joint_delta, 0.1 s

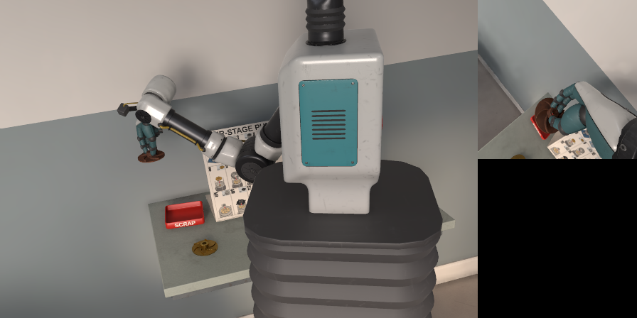R joints 26 15 99 -11 -98 38, 514 -385 312, 0 0 -100, 70 -72 0, 14, tips 15 32 124, 24 61 126, 6 59 125, -10 43 55, -22 42 50. Torso joints 446. Base. Camera -31 861 880, 20 -88 -43, -98 -18 -9

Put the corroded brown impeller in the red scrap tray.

R450534473534571530486t503521493i497486495m500493497r500500500l501500500 B500500500
